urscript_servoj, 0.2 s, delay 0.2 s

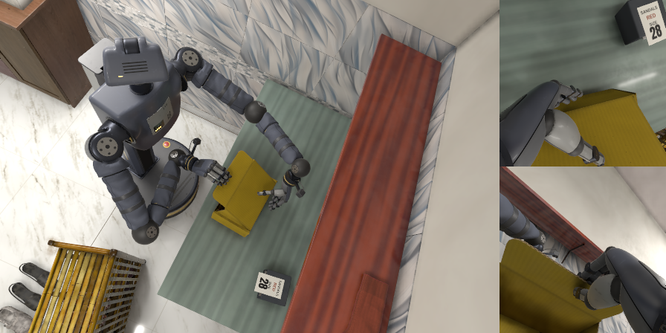R joints 58 27 -102 134 -60 -102 84, 451 -22 1057, 96 10 -28, 27 3 96, 0, tips 15 37 124, 22 50 125, 4 51 124, -13 51 122, -27 53 109. L joints 73 11 -52 49 79 -91 60, 634 20 971, -55 -63 -55, -67 -7 74, 96, tips 15 12 123, 21 -105 125, 4 -106 126, -13 -107 122, -27 -102 104. Torso joints 680. Base. Camera 557 -409 2190, -5 39 -92, 82 54 18
servoj([1.0179, 0.4698, -1.7887, 2.3304, -1.0554, -1.7779, 1.4605]) # right
rq_move(255) # right
set_thumb([0.015, 0.037, 0.124]) # right
set_index([0.022, 0.050, 0.125]) # right
set_middle([0.004, 0.051, 0.124]) # right
set_ring([-0.013, 0.051, 0.122]) # right
set_little([-0.027, 0.053, 0.109]) # right
servoj([1.2688, 0.1947, -0.9014, 0.8499, 1.3738, -1.5914, 1.0515]) # left
rq_move(0) # left
set_thumb([0.015, 0.012, 0.123]) # left
set_index([0.021, -0.105, 0.125]) # left
set_middle([0.004, -0.106, 0.126]) # left
set_ring([-0.013, -0.107, 0.122]) # left
set_little([-0.027, -0.102, 0.104]) # left
set_torso([0.680])
set_base([0.000, 0.000, 0.0000])

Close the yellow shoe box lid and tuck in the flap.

servoj([1.0170, 0.4711, -1.7890, 2.3282, -1.0585, -1.7770, 1.4687]) # right
set_thumb([0.016, 0.055, 0.117]) # right
set_index([0.021, 0.041, 0.122]) # right
set_middle([0.004, 0.049, 0.123]) # right
set_ring([-0.012, 0.050, 0.121]) # right
set_little([-0.027, 0.050, 0.109]) # right
servoj([1.2733, 0.1818, -0.9057, 0.8339, 1.3695, -1.5937, 1.0469]) # left
set_index([0.021, -0.105, 0.124]) # left
set_little([-0.028, -0.104, 0.102]) # left
